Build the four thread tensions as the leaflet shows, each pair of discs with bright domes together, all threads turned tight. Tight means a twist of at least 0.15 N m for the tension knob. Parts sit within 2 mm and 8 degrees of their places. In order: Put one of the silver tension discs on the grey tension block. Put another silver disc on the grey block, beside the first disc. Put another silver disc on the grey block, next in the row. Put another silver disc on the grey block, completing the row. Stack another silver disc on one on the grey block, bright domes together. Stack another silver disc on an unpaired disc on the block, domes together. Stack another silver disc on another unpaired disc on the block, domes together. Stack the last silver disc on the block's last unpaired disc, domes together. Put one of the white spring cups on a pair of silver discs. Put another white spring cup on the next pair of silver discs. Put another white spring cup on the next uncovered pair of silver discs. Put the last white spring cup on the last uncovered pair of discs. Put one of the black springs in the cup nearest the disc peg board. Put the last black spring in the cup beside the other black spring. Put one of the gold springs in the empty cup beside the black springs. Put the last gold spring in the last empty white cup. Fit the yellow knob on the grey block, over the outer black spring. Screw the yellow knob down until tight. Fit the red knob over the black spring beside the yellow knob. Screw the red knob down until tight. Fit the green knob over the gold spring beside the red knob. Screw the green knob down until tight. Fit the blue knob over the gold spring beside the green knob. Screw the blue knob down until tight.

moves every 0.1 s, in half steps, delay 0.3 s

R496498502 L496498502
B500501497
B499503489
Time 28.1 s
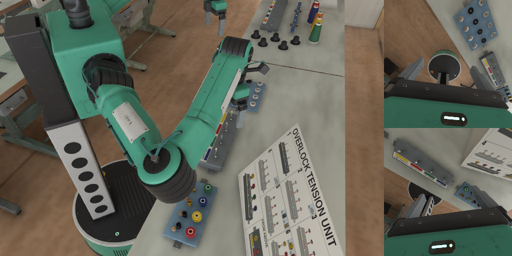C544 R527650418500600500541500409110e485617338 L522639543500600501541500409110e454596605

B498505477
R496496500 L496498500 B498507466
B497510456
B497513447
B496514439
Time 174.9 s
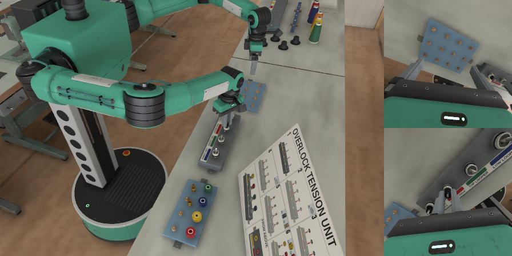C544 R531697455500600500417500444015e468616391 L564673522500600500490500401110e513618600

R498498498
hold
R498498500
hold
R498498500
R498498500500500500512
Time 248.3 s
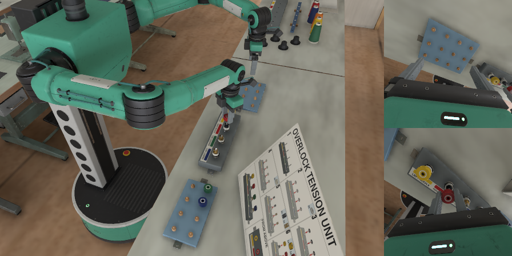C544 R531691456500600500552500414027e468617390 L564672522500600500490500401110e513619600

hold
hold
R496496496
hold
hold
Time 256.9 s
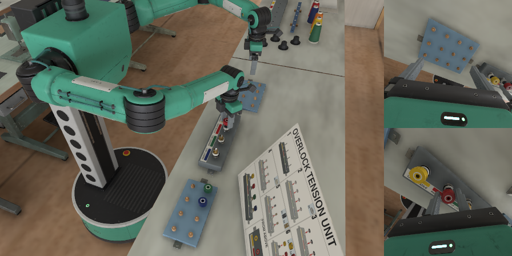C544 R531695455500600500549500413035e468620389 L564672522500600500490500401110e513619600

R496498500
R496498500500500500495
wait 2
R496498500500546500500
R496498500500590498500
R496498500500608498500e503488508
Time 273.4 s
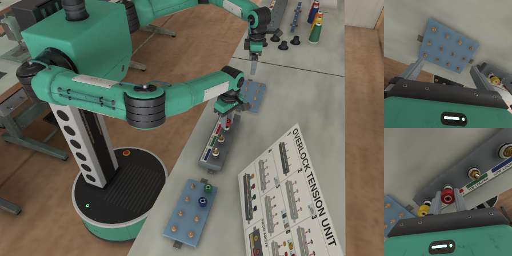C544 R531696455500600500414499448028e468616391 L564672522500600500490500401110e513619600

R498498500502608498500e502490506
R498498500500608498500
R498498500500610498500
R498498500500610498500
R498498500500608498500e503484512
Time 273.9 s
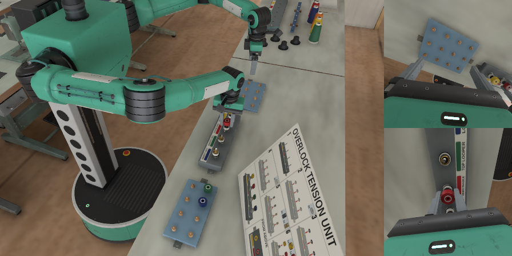C544 R531696455499600500411499546028e468613392 L564672522500600500490500401110e513618600

R498498500500608498500
R498498500500608498500
R498498500500608498500
R498498500500610498500e503478516
R498498500500610500500
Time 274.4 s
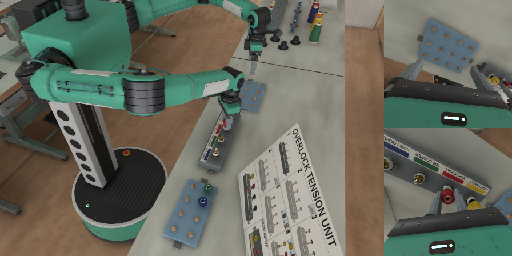C544 R531696455500600501492499600028e468608394 L564672522500600500490500401110e513619600

R498498502500608500500
R498498502500608500500
R498498502500608500500
R498498502500608498500
R498496502500610498500
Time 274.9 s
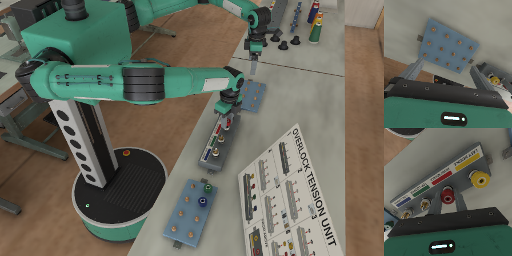C544 R531696455500600500581500559028e468602397 L564672522500600500490500401110e513618600

R498496502500610498500e502476526
R498496502500602498510
R498496502500564498508
hold
hold
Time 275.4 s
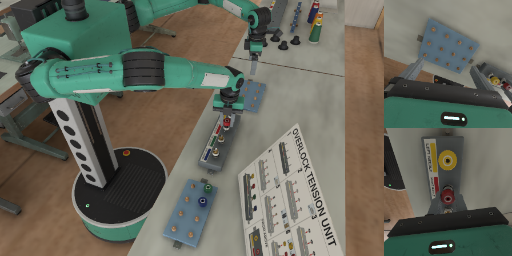C544 R531696455500600500593500463036e468596403 L564673522500600500490500401110e513619600

hold
hold
hold
R498498500500454500500
R496498500500408500500
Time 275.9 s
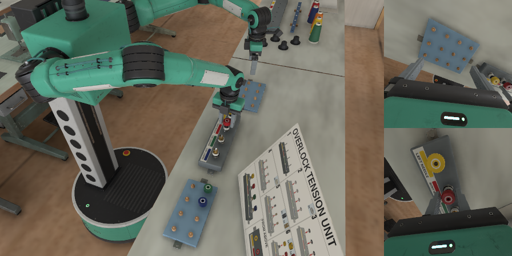C544 R531696455500600500589500454036e468595403 L564672522500600500490500401110e513619600

R496500496500392502500
R498500496500390502500
R498500500500390500500
R498498500500390500500
R496498500500390500500
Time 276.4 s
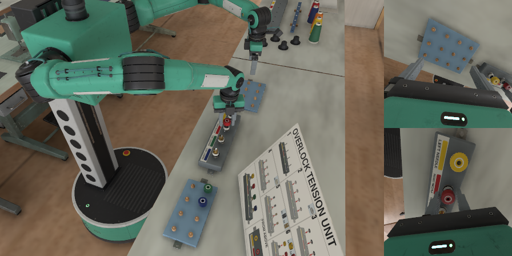C544 R531696455499600500596501527036e468601399 L564672522500600500490500401110e513619600

R496498498500390500500e503520492
R496500498500390500500
R498498500500390500500
R498498498500390500500
R498498498500390500500
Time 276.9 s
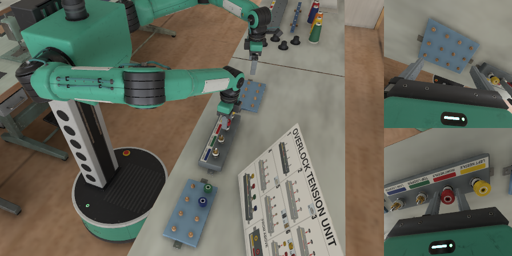C544 R531696455499600500526500597036e468606395 L564672522500600500490500401110e513618600

R496500500500390500500
R496500500500390500500
R496498500500390500500
R498498498500390500500
R498498498500390500500e502512500
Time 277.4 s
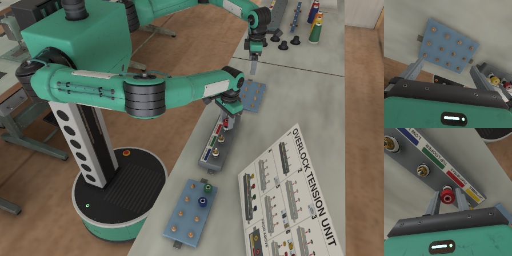C544 R531696455500600500431500572036e468612392 L564673522500600500490500401110e513618600

R498498500500390500500
R496498500500390500500
R496500500500390502500
R498498498500390502500
R498498498500390500500
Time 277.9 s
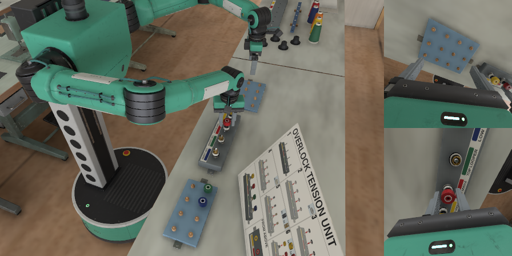C544 R531696455500600500403500477036e468615391 L564672522500600500490500401110e513618600

R496498498500390500500
R496498500500390500500
R498498500500390500500e502510502
R498498500500398500500
R498498500500436500500
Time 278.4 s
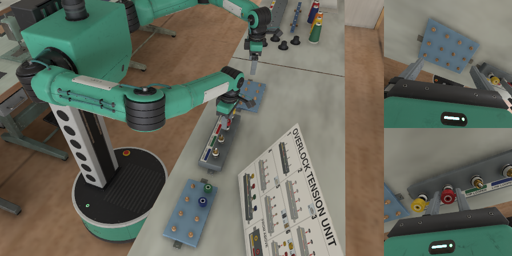C544 R531696455500600500469500405036e468619390 L564672522500600500490500401110e513618600

R496498498500476500500
R496498498
R498498498500500500495
R498498500
hold
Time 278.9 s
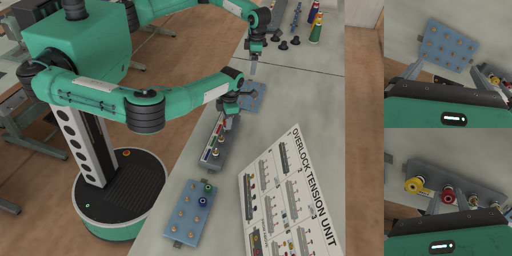C544 R531696455500600500519500402036e468620389 L564672522500600500490500401110e513618600

R496498500500502500495
hold
R496498500500500500495
hold
hold
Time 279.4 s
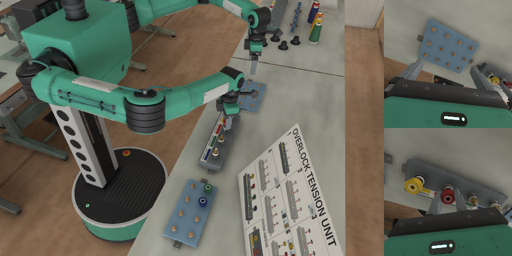C544 R531696455500600500518500402028e468620389 L564673522500600500490500401110e513618600

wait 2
R496498500500546500500
R496498500500592500500
R496498500500610498500e503488508
R496498500500610498500
R496498500500610500500
R496498500500610500500
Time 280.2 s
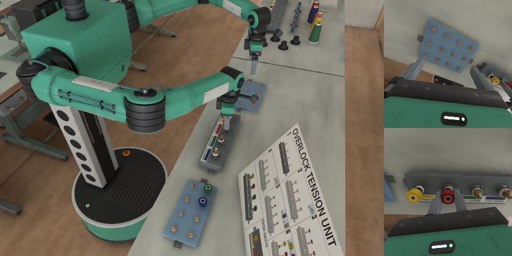C544 R531696455500600500465500406028e468618390 L564673522500600500490500401110e513619600

R496498500500610500500
R498498500500612498500e503490508
R498498500500612498500
R498498500500610498500
R498498500500610498500e501486508
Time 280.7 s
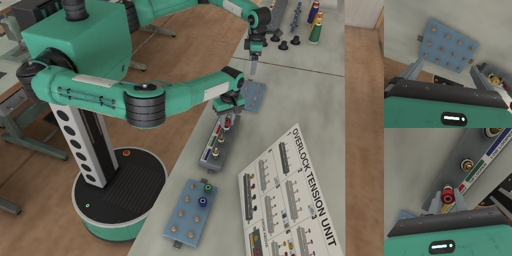C544 R531696455500600500402500482028e468616391 L564672522500600500490500401110e513618600

R498498500500610498500
R498498500500610498500
R498498500500610498500
R498498500500612498500e503484512
R498498500500612498500
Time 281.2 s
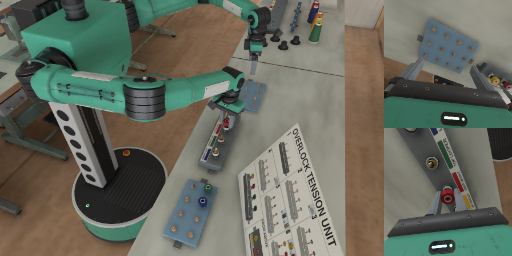C544 R531696455499600500434499575028e468612393 L564673522500600500490500401110e513618600

R498498500500610498500
R498498500500612500500
R496498500500612500500
R496498502500604500500e503478518
R496498502500566500500
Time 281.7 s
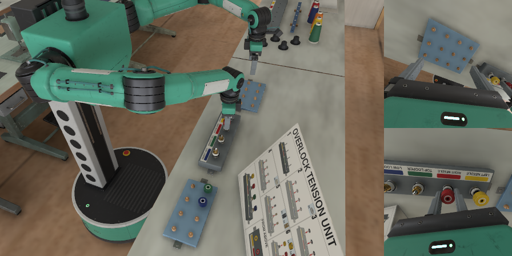C544 R531697455500600501531500595028e468607395 L564673522500600500490500401110e513618600

R498496500500526500500
hold
hold
R498496500500502498511
hold
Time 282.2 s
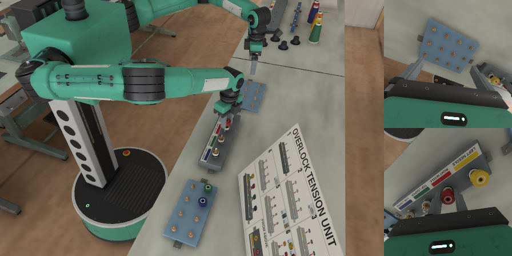C544 R531697455499600500572500569028e468603397 L564672522500600500490500401110e513618600

R498498500500500500500
hold
R498496498500496500500
R498480498500478500500
R496464498500456500500
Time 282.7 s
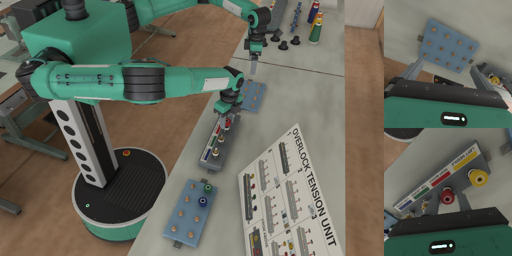C544 R531697455500600500573500569039e469603397 L564672523500600500490500401110e513618600

R494456494500430500500
R493458483500408500500
R485468459500398500500
R478480436500398500500
R475490422500398500500
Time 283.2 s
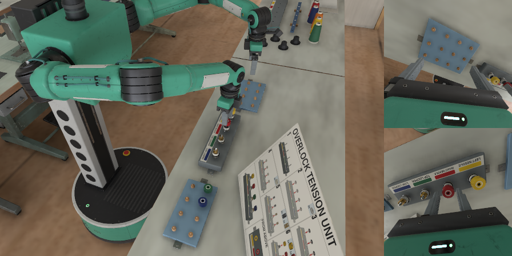C544 R531688454500600500531500595039e466602393 L564672522500600500490500401110e513618600

R474496418500398500500
R472498418500396502500
R472500418498396502500e460512445
R472500418498396500500
R474498418500398500500
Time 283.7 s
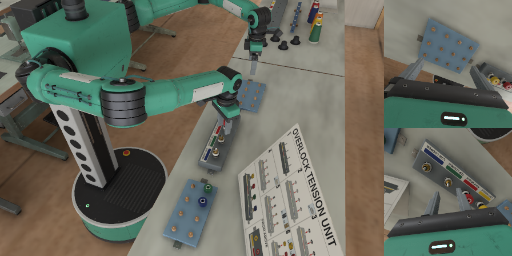C544 R525686434500600500439500579039e456606375 L564672522500600500490500401110e513618600

R472504418500398502500
R472508418500396502500
R472516420500396502500e459524459
R474524422500396500500e459520463
R475526424500398500500
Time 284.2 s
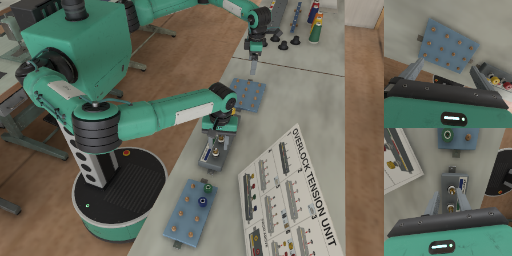C544 R518687412500600500400500495039e443610361 L564672522500600500490500401110e513618600

R475528426498398502500
R478528436498396502500
R483526451500400502500
R488524469500418500500
R493522485500442500500e498510498
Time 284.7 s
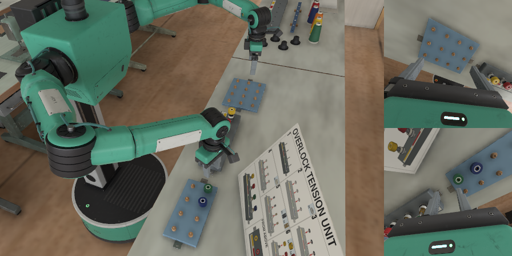C544 R513694393500600500447500415039e432616351 L564672522500600500490500401110e513618600

R496514496500468500500
hold
hold
hold
hold
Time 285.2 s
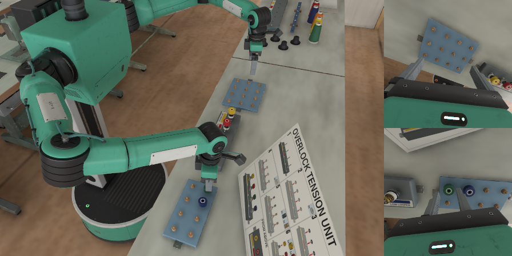C544 R511699388500600500491500400039e430619349 L564672522500600500490500401110e513618600

hold
R498498502
R498498504
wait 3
R494512496
R492526493
